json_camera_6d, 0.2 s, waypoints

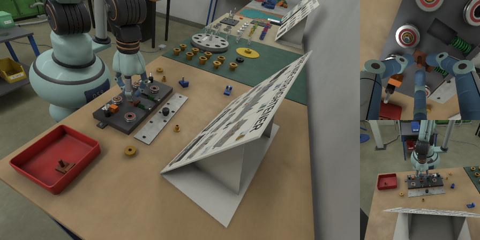R -160 -85 603, -13 72 68, 89 39 -24, 22, tips 0 -19 147, 16 9 147, -16 10 147. Base. Camera 423, 12 -72 -68
{"arm": {"position": [-0.160, -0.085, 0.603], "rotation": [0.439, -0.577, 0.689, 0.889, 0.390, -0.240], "gripper": 0.022, "thumb": [0.000, -0.019, 0.147], "index": [0.016, 0.009, 0.147], "middle": [-0.016, 0.010, 0.147]}, "base": [0.000, 0.000, 0.000]}

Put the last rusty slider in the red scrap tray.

{"arm": {"position": [-0.162, -0.075, 0.612], "rotation": [0.439, -0.579, 0.687, 0.890, 0.384, -0.246], "gripper": 0.022, "thumb": [0.000, -0.019, 0.147], "index": [0.016, 0.009, 0.147], "middle": [-0.016, 0.010, 0.147]}, "base": [0.000, 0.000, 0.000]}
